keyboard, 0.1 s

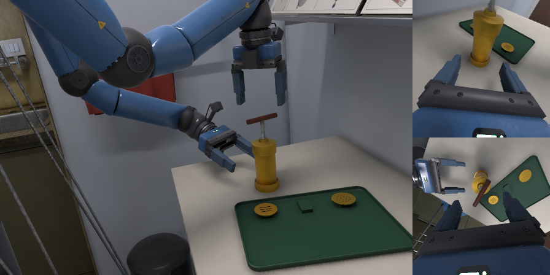R 96 217 786, 0 100 0, 87 0 -49, 86. L 46 386 841, 63 34 -69, -74 0 -67, 82. Base. Camera 1245, -4 35 94, 99 13 0

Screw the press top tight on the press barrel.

esc
